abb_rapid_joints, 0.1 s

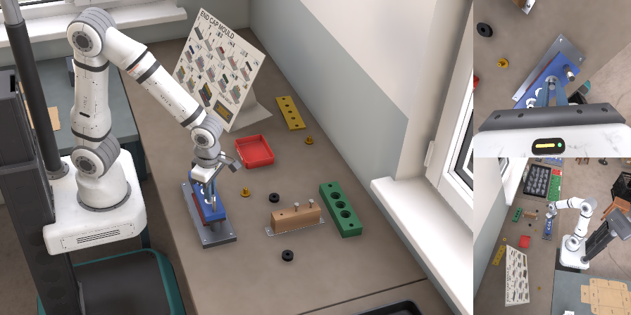R joints 35 3 132 1 45 9, 345 -196 860, 0 1 -100, -70 -71 -1, 12. Torso joints 353. Base. Camera 69 -1370 2015, 22 73 -65, 96 -29 0
MoveAbsJ [35.0,3.3,132.2,1.1,44.7,8.6], vmax, fine, tool0;
g_MoveTo 12.4;
Set_torso [353.3];
Set_base [0.0,0.0,0.0];

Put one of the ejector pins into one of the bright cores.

MoveAbsJ [34.9,3.7,132.0,0.9,44.9,8.9], vmax, fine, tool0;
g_MoveTo 26.4;
Set_base [0.1,0.0,0.0];
